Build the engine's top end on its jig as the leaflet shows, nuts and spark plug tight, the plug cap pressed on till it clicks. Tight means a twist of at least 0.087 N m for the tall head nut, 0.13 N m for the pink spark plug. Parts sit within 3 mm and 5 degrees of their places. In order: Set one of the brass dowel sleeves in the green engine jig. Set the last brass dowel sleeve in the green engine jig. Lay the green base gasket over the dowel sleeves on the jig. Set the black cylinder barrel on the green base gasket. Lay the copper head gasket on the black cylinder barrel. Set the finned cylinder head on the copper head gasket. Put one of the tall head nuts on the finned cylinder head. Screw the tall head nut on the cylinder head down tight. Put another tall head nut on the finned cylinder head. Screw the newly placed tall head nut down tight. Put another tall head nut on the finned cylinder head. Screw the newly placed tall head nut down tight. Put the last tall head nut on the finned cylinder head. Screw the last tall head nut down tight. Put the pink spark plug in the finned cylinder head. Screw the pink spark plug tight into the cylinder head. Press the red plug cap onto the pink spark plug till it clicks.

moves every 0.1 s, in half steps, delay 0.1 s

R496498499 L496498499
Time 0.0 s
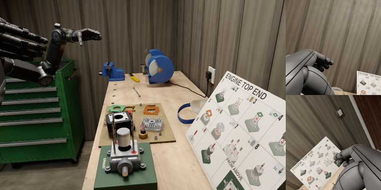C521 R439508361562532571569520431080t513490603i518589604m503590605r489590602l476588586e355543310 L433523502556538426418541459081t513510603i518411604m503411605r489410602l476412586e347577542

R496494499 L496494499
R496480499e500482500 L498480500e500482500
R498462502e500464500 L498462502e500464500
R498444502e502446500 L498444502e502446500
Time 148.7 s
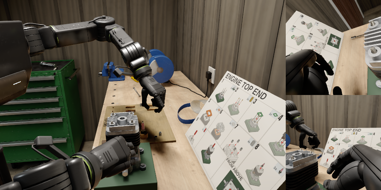C521 R480572348495563578586464535011t513527605i518551605m503551605r490552602l477553592e395555273 L505576406499600500423500564014t514480591i514443592m505464563r491466555l482467550e454512486

L524554556500450498500t500498500i500500499m500500499r500500501l501500500e496522507
L519554557500450500500i500498500m499500500r500500501e496526507
L515552556500452500500m500500501e497526505
L511554555500452500500t500501500i500499501
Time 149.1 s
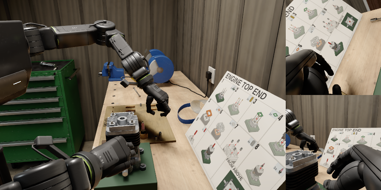C521 R480572348495563578586464535011t513527605i518551605m503551605r490552602l477553592e395555273 L509585415499600499408499539011t514477591i515443591m505464562r491466556l482467550e452517488

L510554553502452498500
L508554553502450498500
L508552553502450498500
L508550553500452498500
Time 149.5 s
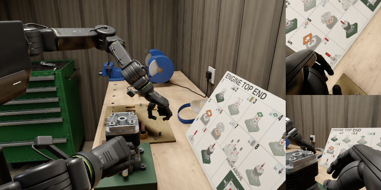C521 R480572348495563578586464535011t513527605i518551605m503551605r490552602l477553592e395555273 L510595424500600500401500512012t514478590i515443592m505464563r491466556l482467550e452522489

L505542544500460498500
L504532533500470500500
L502518519500482500500
hold
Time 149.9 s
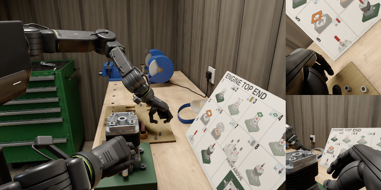C521 R480572348495563578586464535011t513527605i518551605m503551605r490552602l477553592e395555273 L512601430500600499400500492012t514478590i515443592m505464563r491466556l482467550e452526489

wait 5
L498498500
hold
hold
L498520500500510500500
L498542500500518500500e504514493
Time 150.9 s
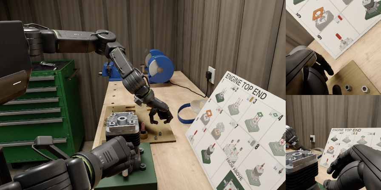C521 R480572348495563578586464535011t513527605i518551605m503551605r490552602l477553592e395555273 L512601431500600500400500491012t514478590i515443592m505464563r491466556l482467550e452526488

L498556502500520500500e504520491
L498552502e507518487
L498538502
L496526499
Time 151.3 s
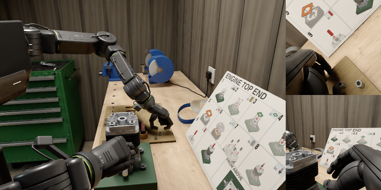C521 R480572348495563578586464535011t513527605i518551605m503551605r490552602l477553592e395555273 L512609430500600500400500501012t514478590i515443592m505464563r491466556l482467550e452529487

L496514499
L498506500
hold
hold
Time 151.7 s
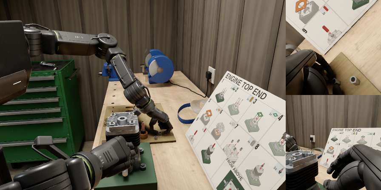C521 R480572348495563578586464535011t513527605i518551605m503551605r490552602l477553592e395555273 L512612430500600500400500501012t514478590i515443592m505464563r491466556l482467550e452530486

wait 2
L498502502
L498504502
L498506502
L498506500
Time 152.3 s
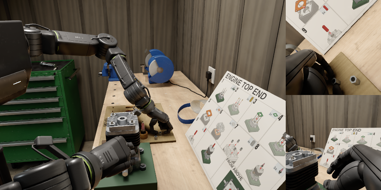C521 R480572348495563578586464535011t513527605i518551605m503551605r490552602l477553592e395555273 L512613431500600500400500501012t514478590i515443592m505464563r491466556l482467550e452531486

hold
L500502500
L500500502
L498500502
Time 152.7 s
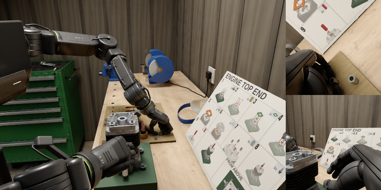C521 R480572348495563578586464535011t513527605i518551605m503551605r490552602l477553592e395555273 L512614431500600500400500501012t514478590i515443592m505464563r491466556l482467550e453531486

hold
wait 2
Lt500498500i500503500
Lt500495500i500505500
Li500505500
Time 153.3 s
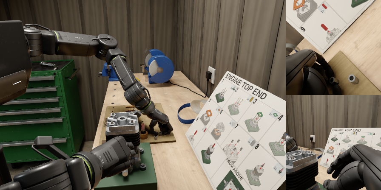C521 R480572348495563578586464535011t513527605i518551605m503551605r490552602l477553592e395555273 L512614431500600500400500501010t514477590i515445592m505464563r491466556l482467550e452531486

Li500505500
Li500505500
Lt500499500i500505500
Lt500498500i500505500
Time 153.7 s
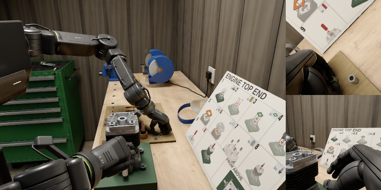C521 R480572348495563578586464535011t513527605i518551605m503551605r490552602l477553592e395555273 L512614431500600500400500501003t514473590i515451592m505464563r491466556l482467550e452531486

Lt500501500i500501500
L498500500t501499499i501503498m500500499r500500499
L498502500t501497498i501504497m500500497r500500497l500500498
hold
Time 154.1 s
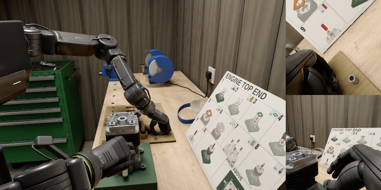C521 R480572348495563578586464535011t513527605i518551605m503551605r490552602l477553592e395555273 L512614431500600500400500501002t515473590i516453592m506464562r491466555l482467550e452531486

Lt500495498i500504498m500500497l500500498
L498500502m500500497r500500498l500500498
Lr500500498
L498502502m500500497r500500498l500500498
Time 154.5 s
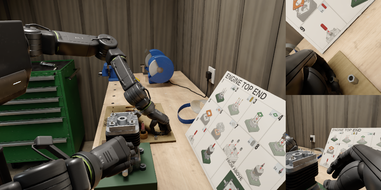C521 R480572348495563578586464535011t513527605i518551605m503551605r490552602l477553592e395555273 L512614431500600500400500501001t514472590i516454591m506463558r492466552l482467547e452531486

hold
Lt501496499m500500498r500500498l500499498
hold
hold
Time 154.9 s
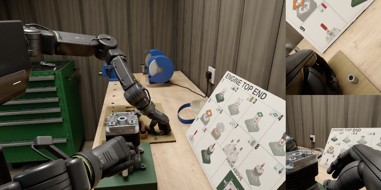C521 R480572348495563578586464535011t513527605i518551605m503551605r490552602l477553592e395555273 L512614431500600500400500501001t515472590i516454591m506463555r492466550l482466545e452531486

hold
Lm500499499r500499499
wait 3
L498484500
L498470500
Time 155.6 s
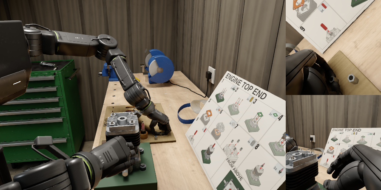C521 R480572348495563578586464535011t513527605i518551605m503551605r490552602l477553592e395555273 L512614431500600500400500501002t515472590i516454591m506462554r492465549l482466544e452531486

L500458500
L498454502
L496450499
L494446499
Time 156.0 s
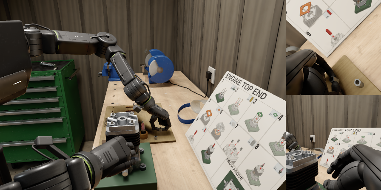C521 R480572348495563578586464535011t513527605i518551605m503551605r490552602l477553592e395555273 L512607431500600500400500501002t515472590i516454591m506462554r492465549l482466544e451528488

L488438487
L478428477e502466502
L457420459502498500500
L440416441502496500500
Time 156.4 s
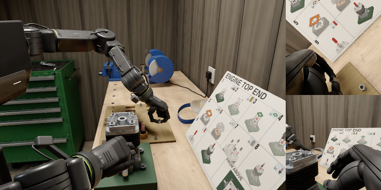C521 R480572348495563578586464535011t513527605i518551605m503551605r490552602l477553592e395555273 L509596428500600500400500500002t515472590i516454591m506462554r492465549l482466544e451523490

L427416428
L424418422500496500500e524466470
Re502498500 L422418421500496500500e531444455
L422418421500496502500e535418440
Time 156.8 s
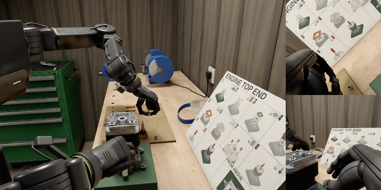C521 R480572348495563578586464535011t513527605i518551605m503551605r490552602l477553592e395555274 L497582415501600500400501498002t515472590i516454591m506462554r492465549l482466544e454517486

L422418421500496502500e533396425
L422416421500494502500e527384416
L420416421e516370401
L422422423502494500500e504366391
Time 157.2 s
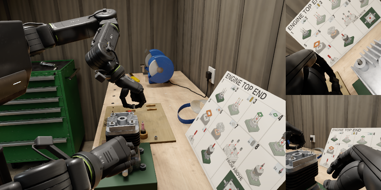C521 R480572348495563578586464535011t513527605i518551605m503551605r490552602l477553592e395555273 L485568402500600499400500495002t515472590i516454591m506462554r492465549l482466544e459499473

L427446428e496382389
L435478438502494500500e493408391
L455516458500496502500e496444409
L477538481e499472434
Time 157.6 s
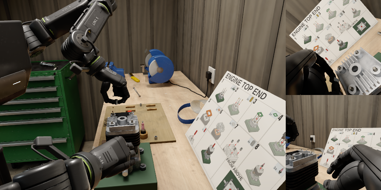C521 R480572347495562578586464535011t513527605i518551605m503551605r490552602l477553592e395555273 L474563391501600500400501492002t515472590i516454591m506462554r492465549l482466544e458482455

L493534496e500488461
Le500496482
hold
L498500502
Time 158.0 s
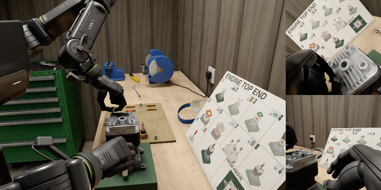C521 R480572347495563578586464535011t513527605i518551605m503551605r490552602l477553592e395555273 L473567390500600500400500492002t515472590i516454591m506462554r492465549l482466544e458481451

hold
hold
L498502502
L497506504
L497510505
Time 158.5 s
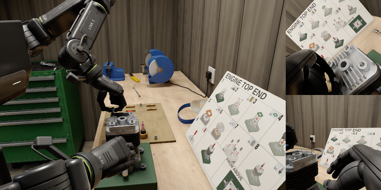C521 R480572347495562578586464535011t513527605i518551605m503551605r490552602l477553592e395555273 L473568390500600500400500492002t515472590i516454591m506462554r492465549l482466544e458481450

L497512505
hold
hold
L498502502
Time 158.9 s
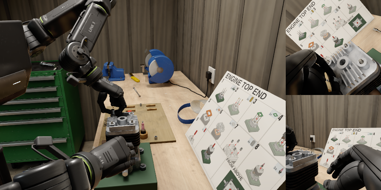C521 R480572347495563578586464535011t513527605i518551605m503551605r490552602l477553592e395555273 L473569391500600500400500492002t515472590i516453591m506462554r492465549l482466544e459482450

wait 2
L500502502500540500500t500495498i501505498r500499500
L500502500500582500500t500493497i501508497r500499499e492518580
L500500500500616500500t501492497i502508496m500500499l500499499e491550627
L500500502500628500500t501492497e487570638
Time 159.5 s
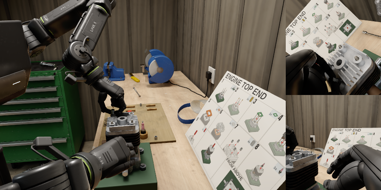C521 R480572347495562578586464535011t513527605i518551605m503551605r490552602l477553592e395555273 L473569390499600500404499527002t514472590i516454592m506462554r492464548l482465544e458484460

L500500502498630500500e481574627
L500502500498630500500e479556596
L498500500498622500500
L498500500496610499500e491512525
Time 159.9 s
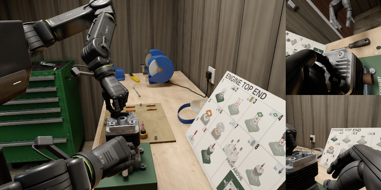C521 R480572347495563578586464535011t513527605i518551605m503551605r490552602l477553592e395555273 L473570390499600502446497584000t514471589i518454592m506462553r492464548l481465543e455493477

L502498498496602497500e504546519
L500498498494606499500
L500500500496614499500
L498500500496622501500
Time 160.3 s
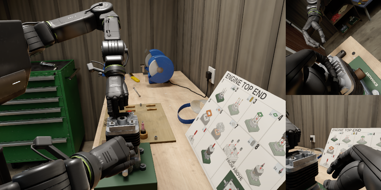C521 R480572347495563578586464535011t513527605i518551605m503551605r490552602l477553592e395555273 L473570389501600502504498600000t514471590i518454592m506462553r492464548l481465543e456502479

L496500499498628502500
L494500499497630504500t502493497i499509495r500499499e541552429
L494500501497622504500e539530416
L496498501497586504500
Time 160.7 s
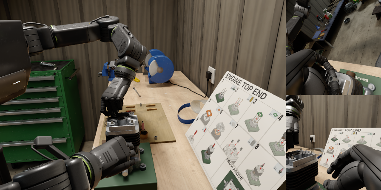C521 R480572347495563578586464535011t513527605i518551605m503551605r490552602l477553592e395555273 L473570389501600501569499573000t515471590i515453592m506462553r492464547l481465543e462512471

L498498502498546502500
hold
hold
L498500502500502500500
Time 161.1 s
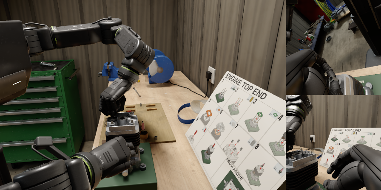C521 R480572347495563578586464535011t513527605i518551605m503551605r490552602l477553592e395555273 L473570389500600500582500557001t515471590i515453592m506462553r492464547l481465543e464513467

hold
Lt501493497
L500500502500498500500t501497499i501504498
L500500502500496500500t500501500i500500501
L500500502500482500500i500499500
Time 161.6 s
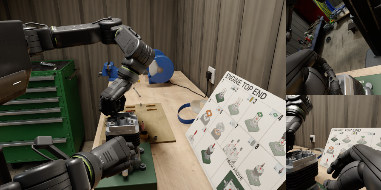C521 R480572347495563578586464535011t513527605i518551605m503551605r490552602l477553592e395555273 L473570389500600500582500557001t515471590i516453592m506462553r492464547l481465543e464513466

L500500502500462500500t500502500i500498500
L502500502500428500500t500502500i500498499e478482551
L501498504500396500500t500504500i499497499
L501498504500374500500t500502500e463450564
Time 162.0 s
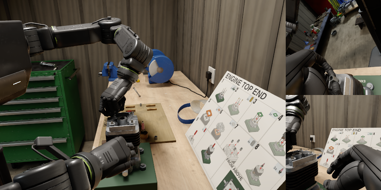C521 R480572347495562578586464535011t513527605i518551605m503551605r490552602l477553592e395555273 L473570389500600501565500576005t515474590i516450592m506462553r492464547l481465543e461510473

L499498504498368500500t500499500i499498500
L500496502498374500500t500499500i500497500m500501503r500501502l500501502
L497496504496384499500i500498500m500500505r500502503l500501503e475418505
L496496501498394500500m500500505r500502506l501502504e487464505
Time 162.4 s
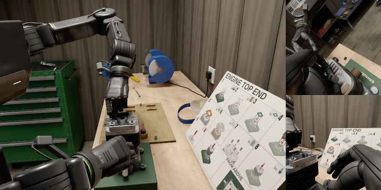C521 R480572348495563578586464535011t513527605i518551605m503551605r490552602l477553592e395555273 L474570390500600502497498600007t515474590i515447592m506463555r492464548l481465544e455498479

L493498503498394500500t500500501m500500505r500500504l500500503e500524510
L498498502498380500500m500501504r500500502l500500501
L501496504498364498500r500500502l500500501
L502496502497356495500l500500501e540504420
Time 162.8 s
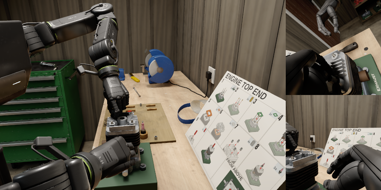C521 R480572348495563578586464535011t513527605i518551605m503551605r490552602l477553592e395555273 L473570390498600501438498578007t515475591i515447592m506464561r492465553l481466547e457502479

L500496502499354496500r500501503l501501503e540456380
L498496500501354496500m500500501e530412343
L495496503502354498500e508390320
L495496505505354497500e486390316
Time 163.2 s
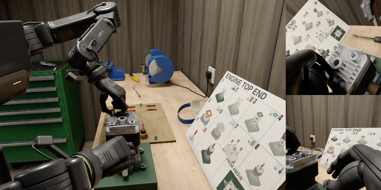C521 R480572348495563578586464535011t513527605i518551605m503551605r490552602l477553592e395555273 L473570390498600498400498507007t515475591i515447592m506464562r492466556l482467550e462492457

L495496505505374497500t500499499e474414344
L497496504505416497500
hold
hold
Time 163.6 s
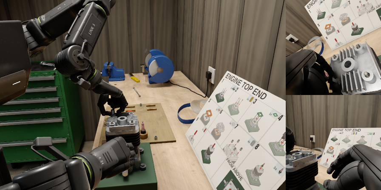C521 R480572347495562578586464535011t513527605i518551605m503551605r490552602l477553592e395555273 L473570390500600499416500445006t515474590i515447592m506464562r492467556l482467550e459481438

hold
hold
hold
hold
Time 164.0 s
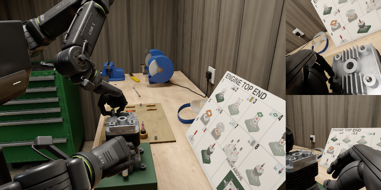C521 R480572347495563578586464535011t513527605i518551605m503551605r490552602l477553592e395555273 L473570391500600500418500443007t515475590i515447592m506464562r492467556l482467550e459481437

Lt499500501
L499500506
hold
Lt500499500
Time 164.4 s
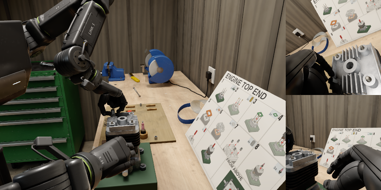C521 R480572347495562578586464535011t513527605i518551605m503551605r490552602l477553592e395555273 L473570391500600500418500443007t514475591i515447592m506464562r492467556l482467550e459481437

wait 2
L497498504500502500500t500500499i500505500e495490497
L495496503500504500500e489482494
L495496503500506500500i500505500e487478491
L496496501500510500500i501505500e489480494
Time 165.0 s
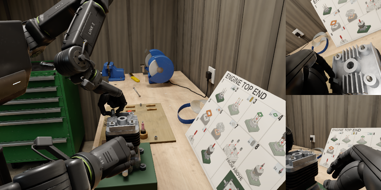C521 R480572347495562578586464535011t513527605i518551605m503551605r490552602l477553592e395555273 L473570391500600500417500444005t514475591i515451592m506464562r492467556l482467550e458479437

L498498502498526500500i500505500e491482506
L500498502500546500500i501505499
L500498502500582500500t500497499i500502498r500500499l500500499
L500498502500612500500t501494498i501505496m500500498r500500498l500500498e501508598
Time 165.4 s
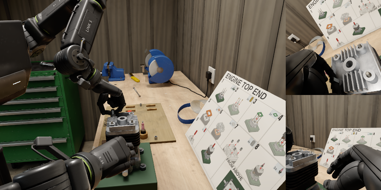C521 R480572347495562578586464535011t513527605i518551605m503551605r490552602l477553592e395555273 L473569391500600500409500459003t514475590i516454592m506464562r492467556l482467550e456476440

L498500500500634502500t501491497i502507495m500500497r500500497e511546647
L498498500498642502500t501493497l501500498e511586680
L498498500498646500500t501492497i501509496m500500497r500500497l501500498e500606682
L498498500496642497500t501493497i500509495m500500497e486594650
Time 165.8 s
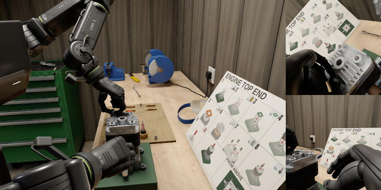C521 R480572347495563578586464535011t513527605i518551605m503551605r490552602l477553592e395555273 L473569390498600501405498532001t514472590i518454592m506464560r492467553l483467548e457486465

L498498500496628497500r500500498l500500498
L496500501496612499500m500500497r500500498l500500498
L496498501498598500500e485482511
L498498500498590500500m500500497r500500498l500500498e500516512
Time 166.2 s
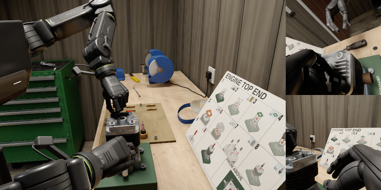C521 R480572347495563578587464535011t513527605i518551605m503551605r490552602l477553592e395555273 L473570390499600501451498587000t514471589i516453592m506464556r492467550l483467545e454490476

L500498500496588499500e511568525
L498498500496590499500e519604528
L498498502498602502500m500499499r499499499l500499499
L496498501498620502500
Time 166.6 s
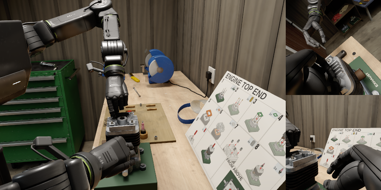C521 R480572347495563578586464535011t513527605i518551605m503551605r490552602l477553592e395555273 L473570389501600501499499600000t514472590i516454592m506464554r492467549l482467544e456502479

L494498501497634504500
L494498501497642504500e542544421
L493496503497616504500m500499500r500499499l500499500
L496496501498574502500
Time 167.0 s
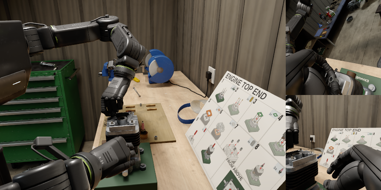C521 R480572347495563578586464535011t513527605i518551605m503551605r490552602l477553592e395555273 L473570389501600500568499574001t514471589i516454592m506463553r491466548l482466543e463512470

hold
hold
hold
hold
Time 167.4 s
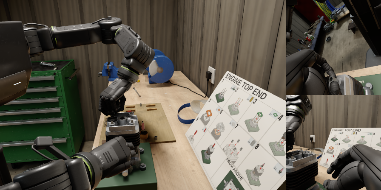C521 R480572347495563578586464535011t513527605i518551605m503551605r490552602l477553592e395555273 L473570389500600499582500557001t514472590i516454592m506462553r492465547l482465543e464512467

L497496504500496500500t501496498i501506496r500499500
L497496504500492500500t500499500i500502499
L497496504500474500500t500501500i500499500r500501500
L500498502500450500500t500501500i500499500r500501500e488490530
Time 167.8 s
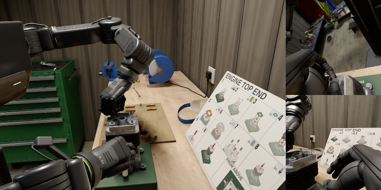C521 R480572347495562578586464535011t513527605i518551605m503551605r490552602l477553592e395555273 L472569389500600500580500561003t514473590i516453593m506462553r492465547l482465543e463512468

L502500502500414500500t500502500i500498500
L501500504500386500500t500502500i500498500e464458566
L501498504500370500500t500503500i500496500
L501498504498368500500t501501499i500497499
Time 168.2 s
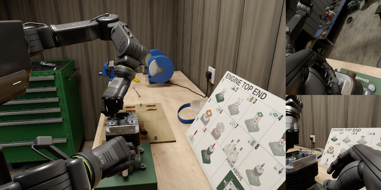C521 R480572348495563578586464535011t513527605i518551605m503551605r490552602l477553592e395555273 L473570390501600501535498594007t514475590i516449593m506462553r492465547l482465543e458506477

L500496502498378500500t501499500
L498496502496390499500i499498499m500501502r500500501l500500501e477416493
L494496501498400500500m500501505r500501503
L493498503498392500500m500502506l500502504
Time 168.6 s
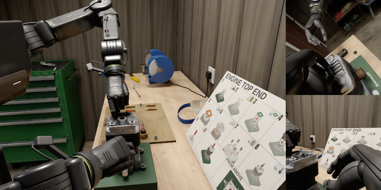C521 R480572347495562578586464535011t513527605i518551605m503551605r490552602l477553592e395555273 L473570390500600501469499595007t515475590i515447592m506463555r492466549l482465544e454493478

L497498504498378500500m500501506r500500505l500501503
L501496504496362497500r500500504e533528456
L502496502497356495500m499499503r500500503l500500501e542506415
L498496500499354496500r500500502l500500501e538460373
